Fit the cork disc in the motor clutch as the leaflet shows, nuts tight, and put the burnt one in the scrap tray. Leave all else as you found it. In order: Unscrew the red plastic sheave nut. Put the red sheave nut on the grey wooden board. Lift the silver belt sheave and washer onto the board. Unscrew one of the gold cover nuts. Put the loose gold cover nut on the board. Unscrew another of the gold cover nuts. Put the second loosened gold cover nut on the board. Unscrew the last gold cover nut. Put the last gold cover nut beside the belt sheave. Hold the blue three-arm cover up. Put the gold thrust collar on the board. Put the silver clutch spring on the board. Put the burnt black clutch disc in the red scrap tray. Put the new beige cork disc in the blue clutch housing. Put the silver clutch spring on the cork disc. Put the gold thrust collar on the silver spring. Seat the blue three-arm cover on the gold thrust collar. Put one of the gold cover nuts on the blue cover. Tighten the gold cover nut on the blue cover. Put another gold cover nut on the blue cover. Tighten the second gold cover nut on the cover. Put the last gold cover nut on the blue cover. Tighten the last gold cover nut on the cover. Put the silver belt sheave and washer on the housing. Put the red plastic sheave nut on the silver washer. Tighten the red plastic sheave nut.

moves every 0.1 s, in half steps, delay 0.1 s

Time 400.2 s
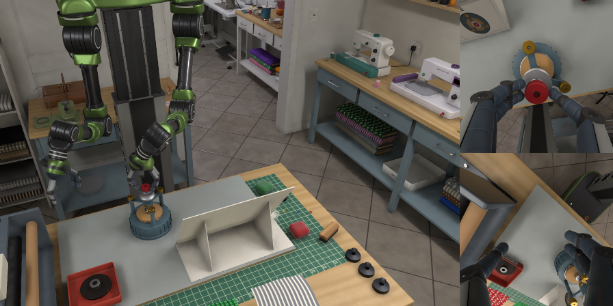C533 R347724526500600501538499592090t500446646i512553646m488553647e355705620 L419728540501600501402501482038t500528645i512474646m488473647e448691626

L500498500497374500500i500505500m500506499
L501498501497380500500t500496501
L500498503496416501500t500496500i500505500m500504500
L500498503497466500500t500501500i500500501m500500501
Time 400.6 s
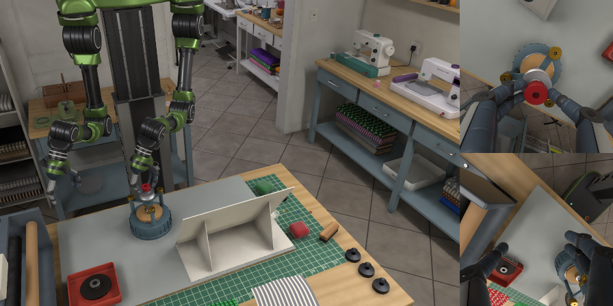C533 R347724526500600501538499592090t500446646i512553646m488553647e355705620 L419728539500600501443501418032t500526645i512477646m488477646e446696635

L500498503499532499500t500496498i500503499m500504499
L500498503499584499500t500491497i500507498m500508498
L500498503500616500500t500487496i500510497m500510497
L500498503500628500500m500508497
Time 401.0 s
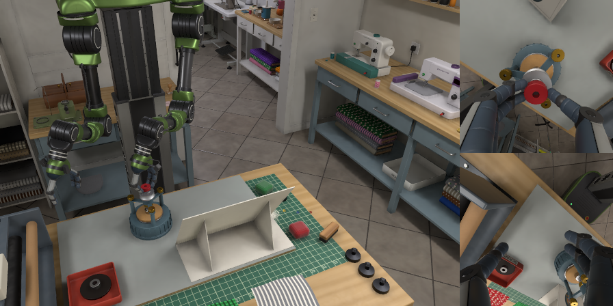C533 R347724526500600501538499592090t500446646i512553646m488553647e355705620 L418728539501600500439501421030t500525645i512478647m488478646e446696635

L501498504500630503500i500510497m500509497
L501496504500630503500
L501496504501630501500
L501496504501622501500t500491498i500507498m500507498
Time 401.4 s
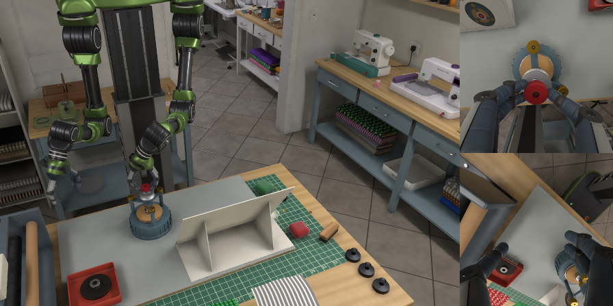C533 R347724526500600501538499592090t500446646i512553646m488553647e355705620 L418728540501600500401501488028t500524645i512478646m488479646e448691626

L501496504501584501500t500497499i500503499m500502499
L500496503501532501500t500501500i500499500m500499500
L500498503501466501500t500502500i500498500m500498500
L500498503500414500500t500503500i500497500m500497500
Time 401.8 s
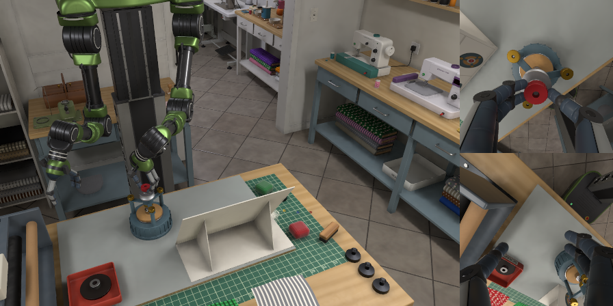C533 R347724526500600501538499592090t500446646i512553646m488553647e355705620 L418728540500600500409501541030t500525645i512477647m488478646e447685618

L503498503500386500500t500503500i500497500m500497500
L503498503500376500500t500502500i500496500m500496500
L501498501499374501500
L499500501499372501500t500497501i500505500m500504500
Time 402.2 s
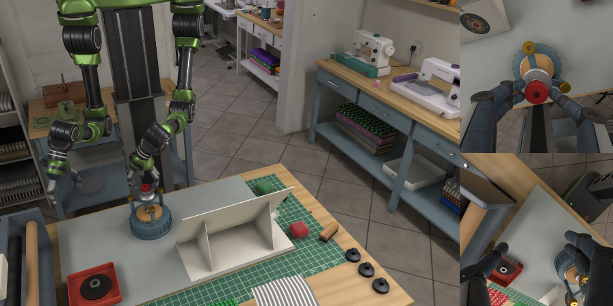C533 R347724526500600501538499592090t500446646i512553646m488553647e355705620 L419728539501600501402501482037t500528645i512474647m488474646e448691626

L499498501497372500500t500496501i500505500m500504500
L501498501497380500500i500505500m500504500
L501498501497418500500t500495500i500504500m500504500
L500498503497466500500t500497499i500502500m500501500
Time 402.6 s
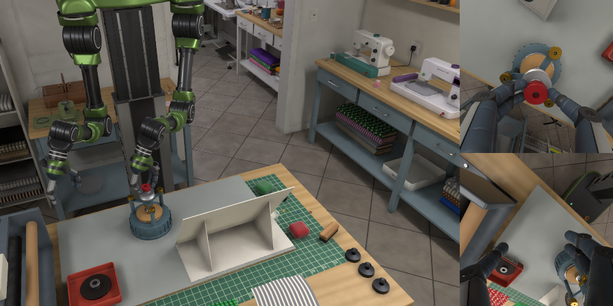C533 R347724526500600501538499592090t500446646i512553646m488553647e355705620 L419728539500600501443501418031t500525646i512478647m488477646e446696635

L500498503499532499500t500492497i500505498m500505498
L500500506500584500500t500488495i500509496m500509497
L501498504500616500500t500488496i500510497
L500498506499626501500t500487496m500509498
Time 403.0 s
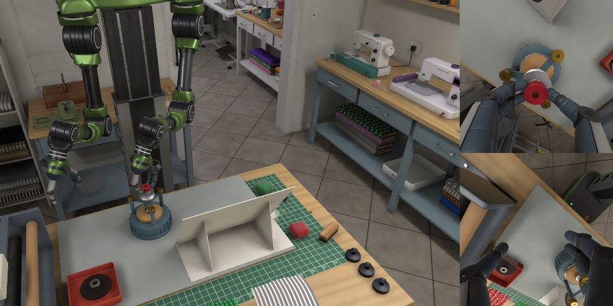C533 R347724526500600501538499592090t500446646i512553646m488553647e355705620 L419728539501600501439501421028t500523645i512479646m488478646e446695634

L500496506499630501500m500508498
L500496506501630501500t500488496
L501498504501630501500t500489497i500508498m500507499
L501496504501622501500t500491498i500507498m500506499
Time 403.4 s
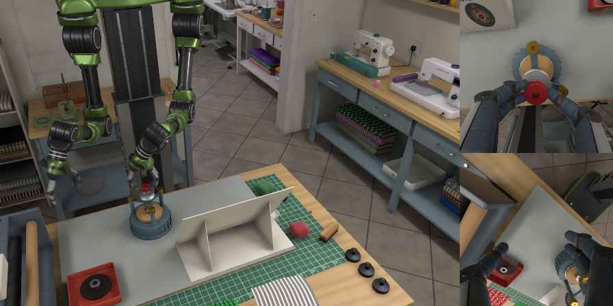C533 R347724526500600501538499592090t500446646i512553646m488553647e355705620 L418728539501600499401501488027t500523645i512479646m488479646e448691626

L501496504503584503500t500497499i500502499m500502499
L501498504501532501500t500501500i500499500m500499500
L501498504501466501500t500502500i500498500m500498500
L501498504500414500500t500503500i500497500m500497500
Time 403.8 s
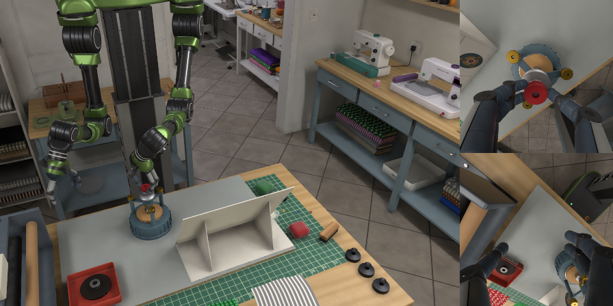C533 R347724526500600501538499592090t500446646i512553646m488553647e355705620 L418728539500600500409500542029t500524645i512478646m488478646e447685617

L501498504500384500500t500504500i500496500m500496500
L501498501499374501500
L500498500499374501500i500496500
L500498500497374500500t500496500i500504500m500504500
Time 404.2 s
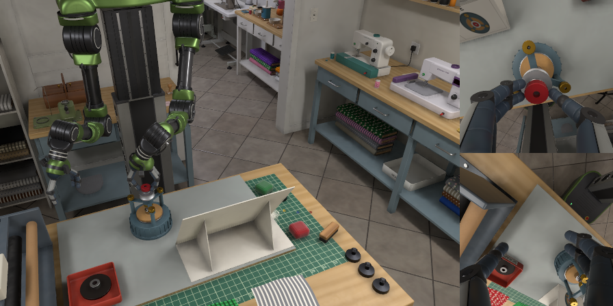C533 R347724526500600501538499592090t500446646i512553646m488553647e355705620 L419728540501600501402501482037t500528645i512474646m488474646e448691626

L500498500497374500500
L501498501497380500500t500496500
L500498503497416500500t500501500i500504500m500504500
L500498503497458500500t500497499i500502499m500503499
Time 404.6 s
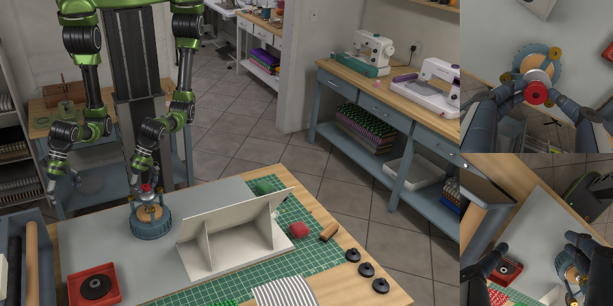C533 R347724526500600501538499592090t500446646i512553646m488553647e355705620 L419728539500600501443501418031t500525645i512477646m488477646e446696635

Lt500492497i500506498m500506498
Lt500487496i500508497m500509497
Lt500489497
L500498503500508500500t500493499i500506499m500506499
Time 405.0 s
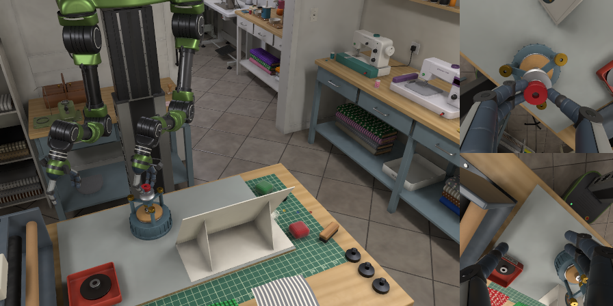C533 R347724526500600501538499592090t500446646i512553646m488553647e355705620 L419728539500600500459500409028t500523644i512479646m488478646e445696636

L501498504500544500500
L501498504500586500500
L501498504500616500500i500506498
L498498504500626500500t500492497
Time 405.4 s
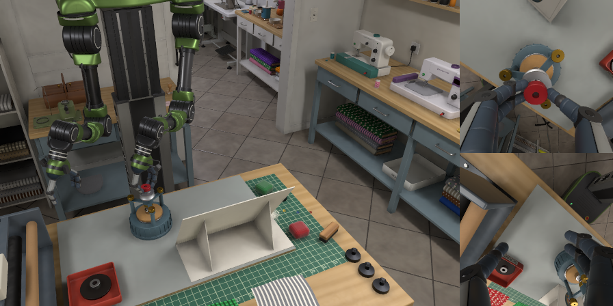C533 R347724526500600501538499592090t500446646i512553646m488553647e355705620 L419728539501600500439501421028t500524645i512479646m488479646e446696635

L498498504501630501500t500490497i500507498m500507498
L500498506501630501500t500492497i500506498m500506498
L501498504501630501500t500492498
L503498506501622501500t500494499i500505499m500505499
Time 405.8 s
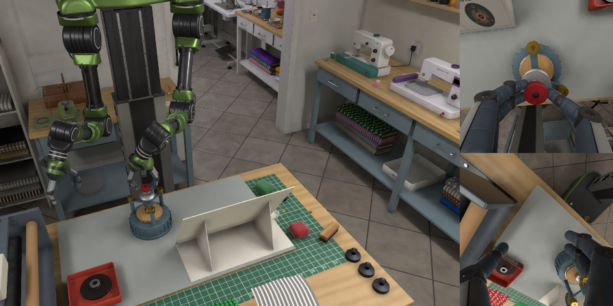C533 R347724526500600501538499592090t500446646i512553646m488553647e355705620 L418728539501600500401501488027t500523645i512479646m488479646e448691625

L501498504501582501500t500498500i500502500m500502500
L501498504501530501500t500501500i500499500m500499500
L501498504501464501500t500502500i500498500m500498500
L501498504500414500500t500503500i500497500m500497500
